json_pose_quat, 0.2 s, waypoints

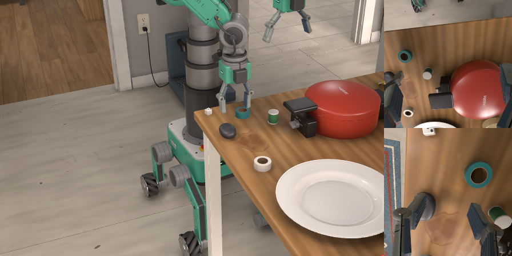R 513 -154 63, 0 0 -100, 11 99 0, 58. L 472 36 209, 0 0 -100, 0 100 0, 116. Camera 1589 -755 750, -78 34 -52, 43 90 -5
{"right": {"position": [0.513, -0.154, 0.063], "rotation": [0.001, -0.057, -0.998, -0.002], "gripper": 0.058}, "left": {"position": [0.472, 0.036, 0.209], "rotation": [0.001, 0.000, -1.000, 0.000], "gripper": 0.116}}

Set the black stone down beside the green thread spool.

{"right": {"position": [0.538, -0.183, 0.062], "rotation": [0.001, -0.080, -0.997, 0.000]}, "left": {"position": [0.472, 0.036, 0.208]}}
